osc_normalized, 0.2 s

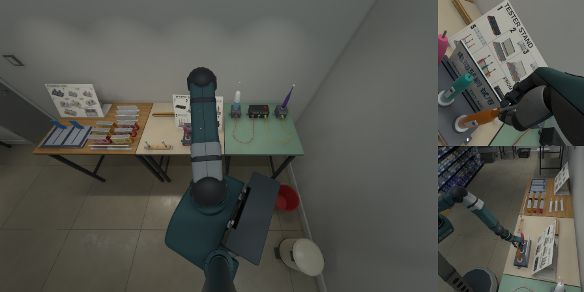R 371 -506 238, -10 -8 -99, 65 -76 0, 3, tips 16 33 124, 23 51 125, 6 51 125. Base. Head -64 57. Camera -29 110 1055, 24 -48 -84, -90 -44 0

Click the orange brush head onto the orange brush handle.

[0.000, 0.000, -0.026, 0.000, 0.000, 0.000, 1.00, -0.001, 0.007, -0.001, -0.001, -0.002, 0.001, 0.000, -0.006, -0.006, 0.000, 0.000, 0.000, 0.000, 0.000]
